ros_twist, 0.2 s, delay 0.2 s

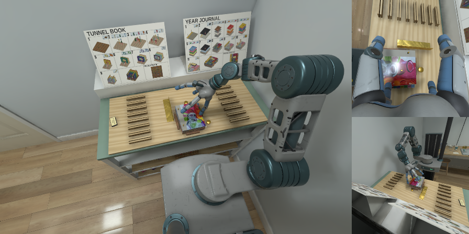R 466 -5 137, 16 58 -80, 80 -55 -24, 160, tips 0 -91 159, 95 0 157, 0 90 159, -96 0 157. Base. Head -10 58. Camera 8 151 738, 52 -9 -85, -17 -99 0

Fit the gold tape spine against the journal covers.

twist: {linear: {x: 0.088, y: 0.076, z: -0.014}, angular: {x: -0.56, y: -0.43, z: 1.05}}
gripper: {position: 0.150}
thumb: {thumb_x: 0.000, thumb_y: 0.062, thumb_z: -0.004}
index: {index_x: -0.057, index_y: 0.000, index_z: -0.001}
middle: {middle_x: 0.000, middle_y: -0.059, middle_z: -0.004}
ring: {ring_x: 0.065, ring_y: 0.000, ring_z: 0.001}
cmd_vel: {linear: {x: 0.000, y: 0.000}, angular: {z: 0.00}}
head: {pan: 0.00, tilt: 0.00}
